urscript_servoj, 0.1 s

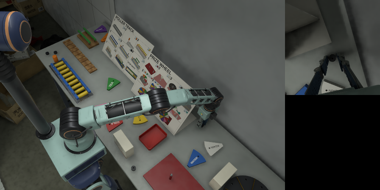R joints 28 75 20 46 -22 62 -97, 663 -240 24, 0 0 -100, 100 -9 0, 34. Torso joints 444. Base. Camera -43 -543 1223, 37 46 -80, 79 -62 1
servoj([0.4928, 1.3077, 0.3465, 0.8029, -0.3867, 1.0778, -1.6946])
rq_move(192)
set_torso([0.444])
set_base([0.000, 0.000, 0.0000])

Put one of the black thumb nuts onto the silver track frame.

servoj([0.4926, 1.3071, 0.3467, 0.8016, -0.3864, 1.0799, -1.6950])
rq_move(225)
set_base([0.000, 0.000, 0.0001])
